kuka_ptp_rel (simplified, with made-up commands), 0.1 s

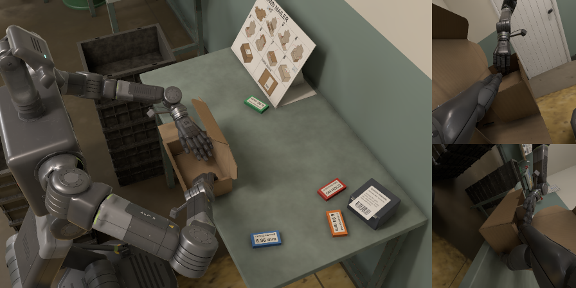R joints 68 45 -110 105 36 -19 -5, 420 -99 28, 46 0 -89, 3 100 2, 4, tips 13 45 122, 21 65 124, 4 65 124, -12 65 121, -28 68 109. L joints 32 34 -48 70 111 -60 -79, 427 113 7, -9 -42 -90, -19 90 -39, 26, tips 49 -106 74, 27 -144 96, 4 -150 106, -17 -144 98, -39 -123 83. Torso joints 374. Base. Camera 72 -1005 1415, 25 60 -76, 91 -41 -3

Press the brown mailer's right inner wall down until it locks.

R: PTP_REL {A1 0.22, A2 0.16, A3 -0.35, A4 -0.18, A5 0.35, A6 1.13, A7 -0.28}
R: GRIP(0.0)
L: GRIP(26.6)
L: SET_little({little_x -0.1, little_y 0.9, little_z 1.1})
